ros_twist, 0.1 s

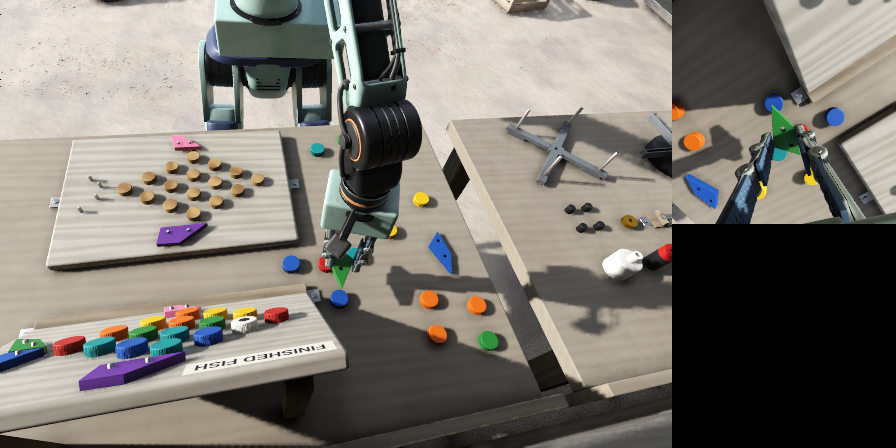R 579 103 78, 0 1 -100, -27 -96 -1, 32. Base. Camera 868 -23 639, -53 18 -83, 14 98 13

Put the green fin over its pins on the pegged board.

twist: {linear: {x: -0.096, y: -0.200, z: -0.002}, angular: {x: 0.00, y: 0.04, z: -1.00}}
gripper: {position: 0.000}
cmd_vel: {linear: {x: 0.000, y: 0.000}, angular: {z: 0.00}}
